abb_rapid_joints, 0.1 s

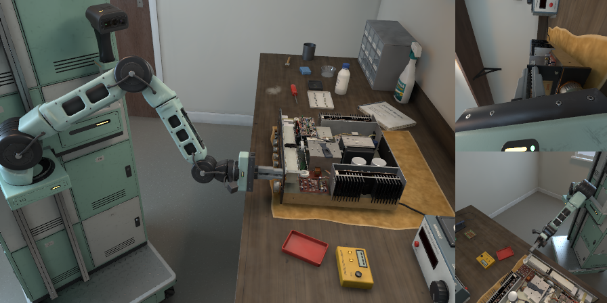R joints -74 60 -31 97 12 -59 -86, 698 457 923, 69 72 0, 20 -19 -96, 5. Torso joints 594. Camera 1265 -207 1603, -63 52 -57, 63 78 2
MoveAbsJ [-73.7,59.6,-30.5,97.2,11.6,-58.7,-85.7], vmax, fine, tool0;
g_MoveTo 5.4;
Set_torso [594.0];

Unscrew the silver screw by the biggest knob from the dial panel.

MoveAbsJ [-81.3,64.8,-42.3,97.1,13.4,-57.3,-106.3], vmax, fine, tool0;
g_MoveTo 0.0;
